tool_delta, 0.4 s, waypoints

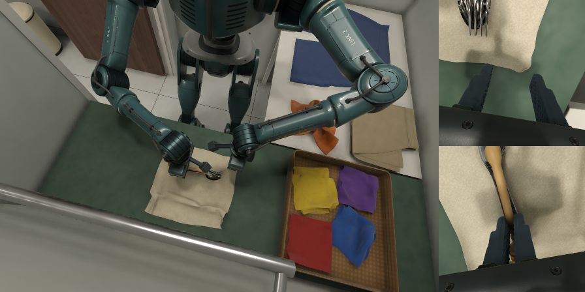R -88 694 183, 1 100 -1, -23 0 -97, 7. L 90 679 203, 0 100 1, 29 -1 96, 47. Base. Camera 1530, 4 93 36, 100 -5 0

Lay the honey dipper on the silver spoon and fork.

R504499511500500500493 L500500500 B500500500
